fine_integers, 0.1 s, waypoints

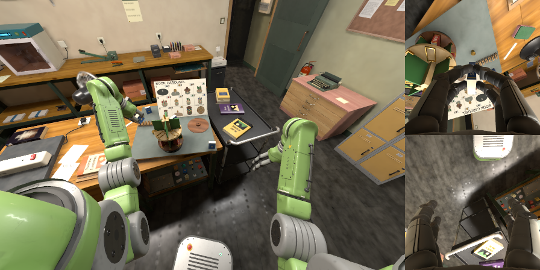R 468 -246 215, 0 0 -100, 0 100 0, 126, tips 18 -74 147, 18 74 147, -18 74 147, -18 -74 147. L 591 461 311, 43 9 -90, 16 97 17, 0, tips 19 7 146, 18 -6 146, -18 -16 147, -18 13 147. Base. Head 10 48. Camera 111 15 789, 66 12 -75, 17 -98 0
46825,-24644,21531,-4,-31395,14,12610,1842,-7384,14667,1842,7365,14673,-1842,7366,14673,-1842,-7366,14673,59105,46075,31104,2657,26870,1866,0,1855,721,14560,1842,-601,14588,-1842,-1610,14670,-1842,1338,14660,0,0,0,1743,8391

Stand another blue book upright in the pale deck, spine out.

46883,-24666,21504,-2,-31411,-6,12610,1842,-7381,14668,1842,7362,14674,-1842,7362,14675,-1842,-7362,14675,57920,42108,34739,-269,25487,2251,0,1855,494,14499,1842,-242,14410,-1842,-994,14446,-1842,724,14417,-5,-7,1,1667,8364
